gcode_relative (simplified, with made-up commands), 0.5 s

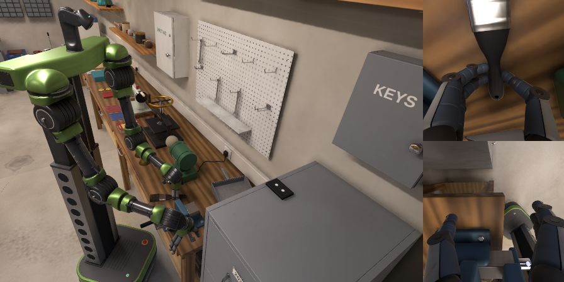R 600 -221 64, 1 0 -100, -65 -76 -1, 126, tips 0 -75 146, 12 74 147, -12 74 147. L 439 94 19, 0 -2 -100, -18 98 -2, 19, tips 0 22 144, 12 -16 146, -12 -14 146. Camera 824 -922 1151, -16 82 -55, 97 23 6

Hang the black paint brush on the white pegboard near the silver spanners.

T2 G91 G1 X23.0 Y-3.8 Z81.4 A-0.1 B-12.8 C-6.5 S4.9
T2 M100 (thumb) 0.0 2.5 2.1
T2 M100 (index) 0.0 -2.1 1.4
T2 M100 (middle) 0.0 -1.6 0.8
